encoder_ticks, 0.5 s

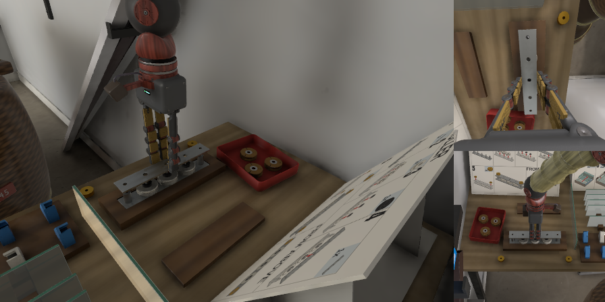R joints -21 13 40 97 0 30 -49, 494 183 78, -1 0 -100, -94 34 0, 35. Torso joints 262. Camera 790 -201 418, -32 76 -56, 91 42 5
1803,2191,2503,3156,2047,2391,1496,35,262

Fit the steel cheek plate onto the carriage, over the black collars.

1803,2201,2509,3152,2047,2379,1496,25,262
